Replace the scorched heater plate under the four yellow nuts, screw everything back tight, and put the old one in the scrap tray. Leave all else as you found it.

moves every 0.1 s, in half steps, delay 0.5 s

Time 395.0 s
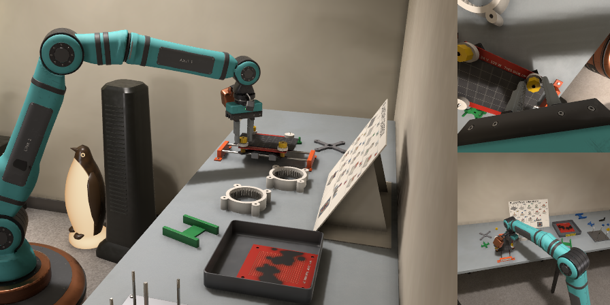C521 R511652681500600500413500451034

hold
hold
hold
R497496500500500500494
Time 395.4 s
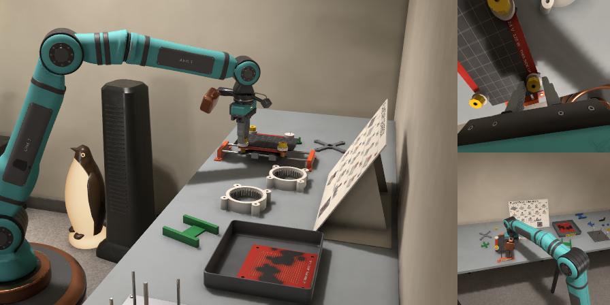C521 R511652680500600500466500406034

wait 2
R497496500500546500500
R497496500500592500500
R497496500500628500500
R497496500500638500500
R497496500500638500500
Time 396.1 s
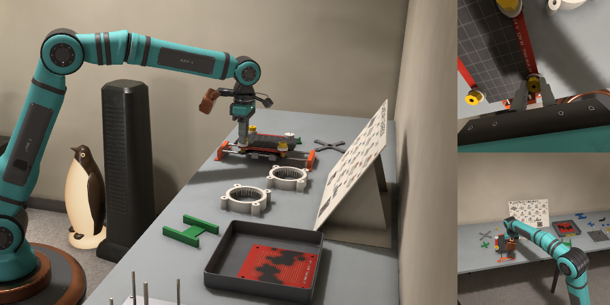C521 R511652680500600500470500405024

R497496500500638500500
R497496500500638500500
R497496500500638500500
R497496500500638500500
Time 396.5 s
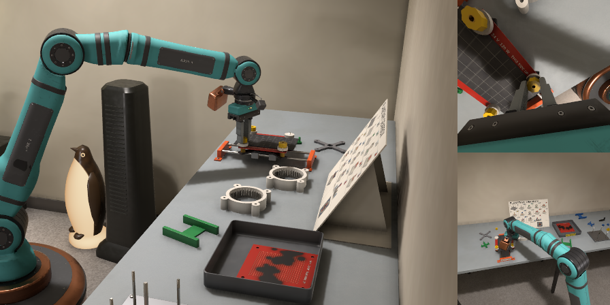C521 R511652680500600500427500431024

R497496500500638500500
R497496500500638500500
R497496500500640500500
R499496499500640500500
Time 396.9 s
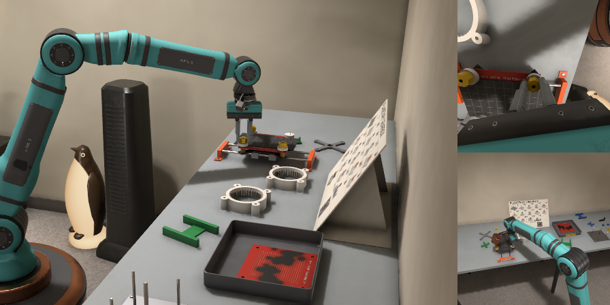C521 R511652680500600500400500506024

R499496499500638500500
R499496499500638500500
R499496499500638500500
R499498499500638500500
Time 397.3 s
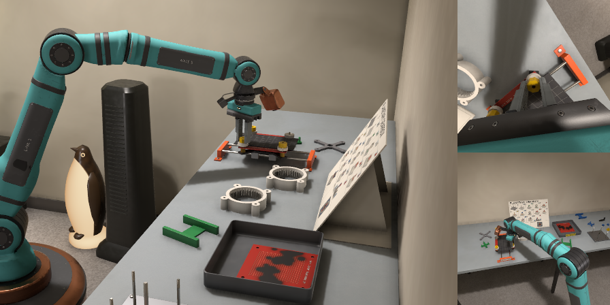C521 R511652680500600500436500577024

R499498499500638500500
R499498499500638500500
R499498499500638500500
R499498499500638500500
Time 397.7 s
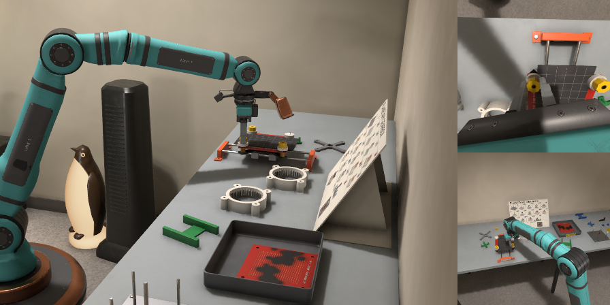C521 R511652680500600500513500599024

R499498499500638500500
R499498499500640500500
R499498499500640500500
R499498499500638500500
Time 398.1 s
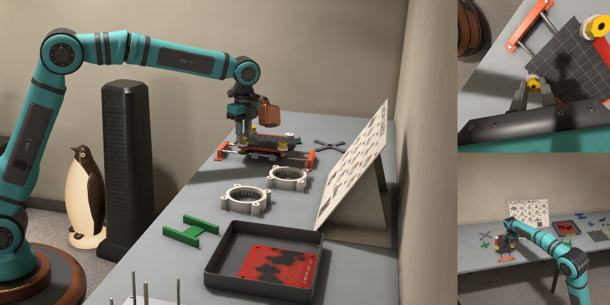C521 R511652681500600500581500559024

R499498499500638500500
R499498499500616500500
R499498499500584500500
R499498499500546500500
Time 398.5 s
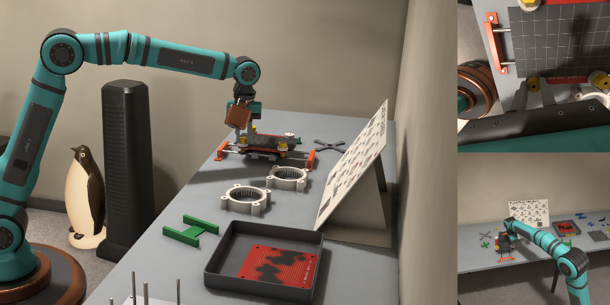C521 R511652681500600500598500481024

R499498499500520500510
hold
hold
R497496500500472500500
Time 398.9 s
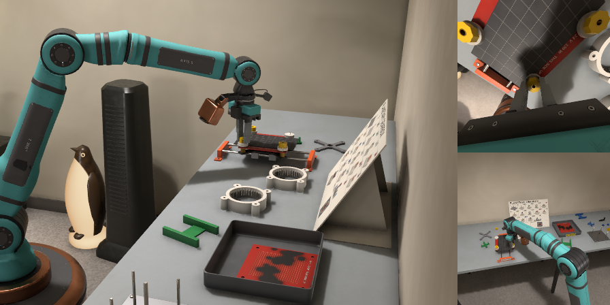C521 R511652681500600500558500418024

R497496500500428500500
R497496500500388500500
R497496500500368500500
R497498500500364500500
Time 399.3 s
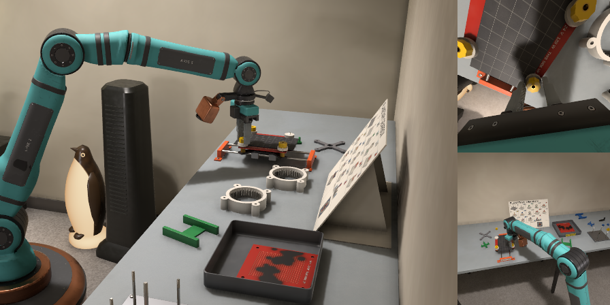C521 R511652680500600500546500411034

R499498499500364500500
R500498500501364499500
R500496500501364499500
R497496500501364499500
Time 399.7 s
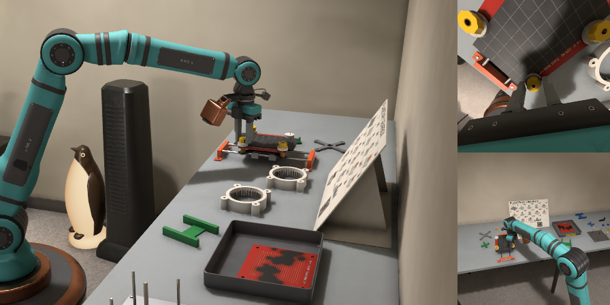C521 R511652680500600500578500438034

R497496500499364499500
R497498500499364499500
R497498500500364497500
R499498499501364499500
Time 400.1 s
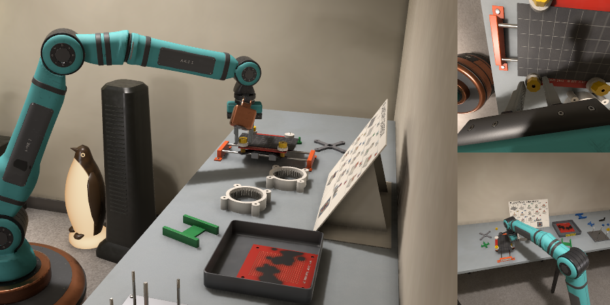C521 R511652680499600500599501513034

R499496499501364499500
R499496499500364500500
R497496500500364500500
R497496500500364500500
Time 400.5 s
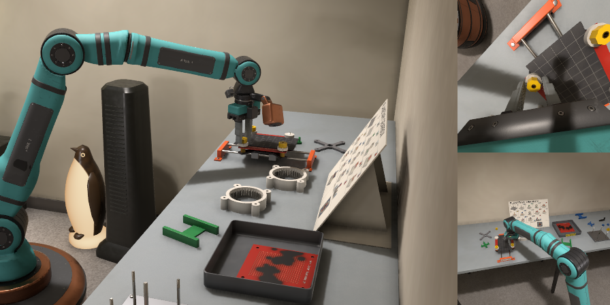C521 R511652681500600500559501581034

R497496500500364500500
R499498499500364500500
R499498499500364500500
R499498499501364501500
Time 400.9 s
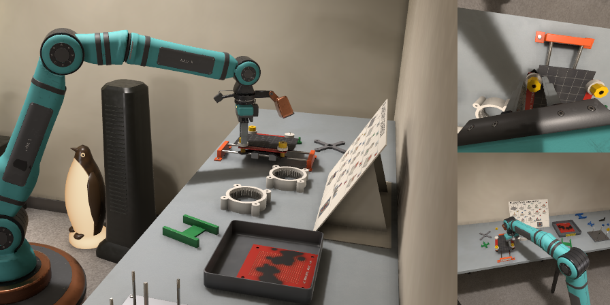C521 R511652680500600500483500599034

R499496499501364501500
R500496500501364501500
R500498500500364500500
R499498501500364500500
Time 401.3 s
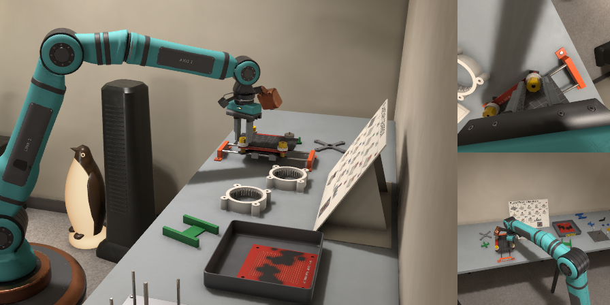C521 R511652680500600499417501556034

R497498500500364500500
R497496500500364500500
R499496499500380500500
R499498499500422500500
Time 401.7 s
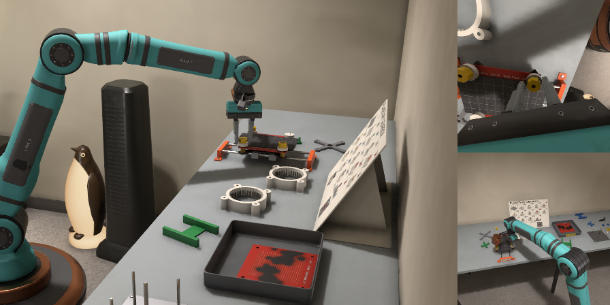C521 R511652680500600500402500479034

R499498499499464501486
R497498500
hold
hold
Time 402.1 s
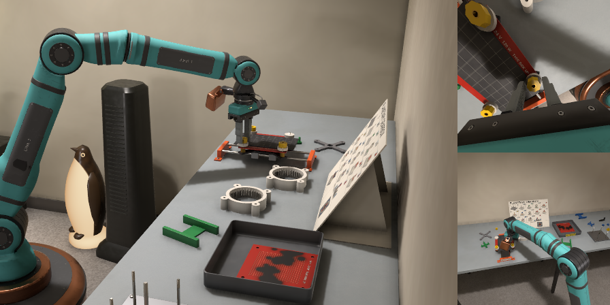C521 R511652680500600500447501415034

R497498500500500500494
hold
hold
R497498500500546500500
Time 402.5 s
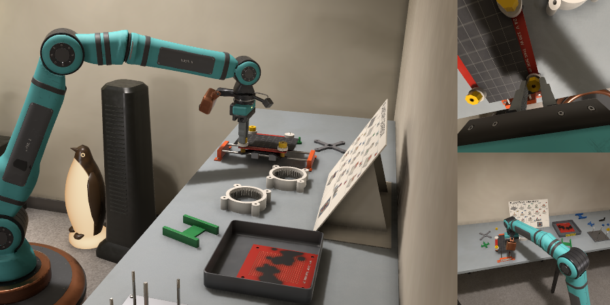C521 R511652680500600500470500405024

R497498500500594500500
R497498500500632500500
R497498500500640500500
R497498500500640500500
R497498500500640500500
R497498500500640500500
R497498500500640500500
